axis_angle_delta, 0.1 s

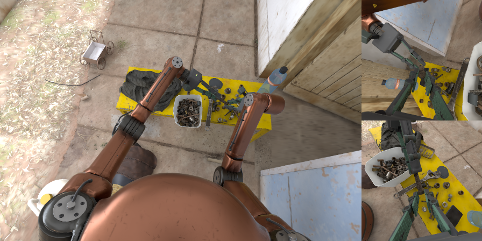R 687 -186 613, 37 37 -85, 91 -35 24, 20. L 712 -104 636, -23 -88 -43, -7 45 -89, 21. Camera 249 8 1421, 36 5 -93, 15 -99 0

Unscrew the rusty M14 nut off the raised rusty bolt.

right position: 0.0 0.0 0.0; rotation: 0.71 -0.13 -0.70 0.1; gripper: 0.0
left position: 0.0 0.0 0.1; rotation: 0.23 0.87 0.44 41.1; gripper: 1.7
